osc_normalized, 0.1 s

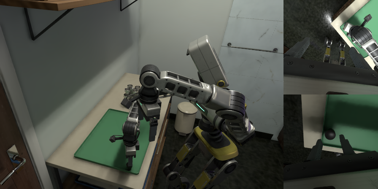R 514 41 76, -1 0 -100, -19 -98 0, 48. L 495 177 402, 0 0 -100, 0 -100 0, 110. Base. Camera 706 674 869, -30 -80 -52, -94 33 5

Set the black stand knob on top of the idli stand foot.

[0.001, 0.003, -0.002, 0.000, 0.000, 0.000, 0.14, 0.000, 0.000, 0.000, 0.000, 0.000, 0.000, -1.00, 0.000, 0.000, 0.000]
